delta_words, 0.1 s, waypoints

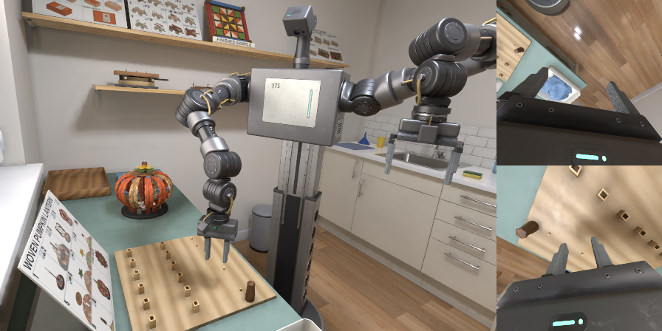R -62 489 754, 0 100 0, -99 0 17, 44. L 400 156 623, 0 100 0, 88 0 -47, 110. Base. Camera 598, 2 25 97, 100 -7 0

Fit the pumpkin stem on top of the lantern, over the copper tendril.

R away 1 tipaway 0 L left 1 tipaway 0 B500500585
